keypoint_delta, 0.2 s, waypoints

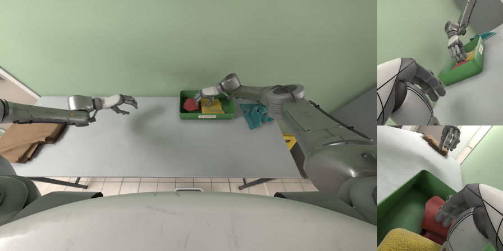R 94 644 582, -23 97 0, -97 -23 1, 50, tips 13 18 134, 24 84 135, 7 84 136, -11 84 131. L -338 576 478, 41 88 22, -78 47 -42, 49, tips 13 -18 134, 25 -83 135, 7 -83 135, -12 -85 132. Base. Head 0 57. Camera 1494, 0 84 54, 100 0 0

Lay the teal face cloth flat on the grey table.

R499497500494499500503501500t500500500m500500500r500500500 L500500500t500500500i500500500r500500500 B500500500 E500500
